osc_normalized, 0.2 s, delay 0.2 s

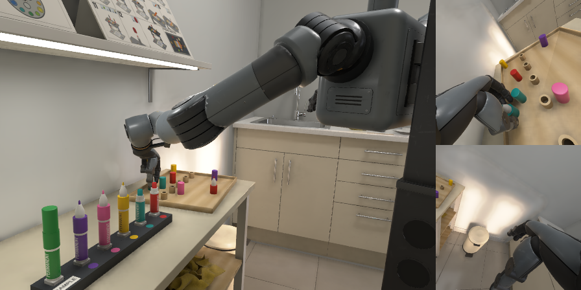R 380 -424 282, 0 -1 -100, 100 -1 0, 96, tips 17 -13 122, 29 106 123, 6 107 125, -18 107 121. L 633 250 36, 0 0 -100, -69 73 0, 32, tips 17 -22 123, 26 -71 125, 6 -71 124, -13 -40 66. Base. Camera -230 814 358, 69 -70 -18, -71 -71 4

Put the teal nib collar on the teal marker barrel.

[0.000, 0.000, 0.000, 0.000, 0.000, 0.000, -1.00, 0.000, 0.000, 0.000, 0.000, 0.000, 0.000, 0.000, 0.000, 0.000, 0.000, 0.000, 0.000, 0.000, 0.006, -0.001, 0.000, 0.000, 0.000, 0.55, 0.000, -0.022, 0.000, -0.008, 0.028, -0.003, 0.000, 0.018, 0.000, 0.000, 0.000, 0.000, 0.000, 0.000, 0.000]
